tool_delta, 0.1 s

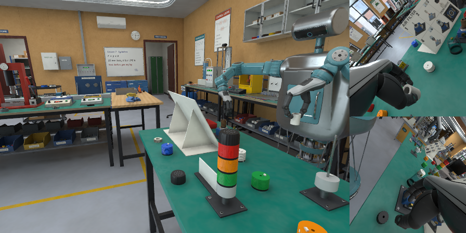R 330 275 1169, -1 100 0, 4 0 -100, 45, tips 15 17 124, 24 78 125, 6 77 125. L 450 173 681, 0 100 0, 100 0 -4, 21, tips 15 -29 124, 21 -63 125, 4 -67 125. Base. Camera 398, 0 25 97, 100 2 0

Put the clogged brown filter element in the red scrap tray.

R480541473500501522501t500499500i500499500m501500500 L500499501500500500486t501490497i500504499m500505498 B500500500
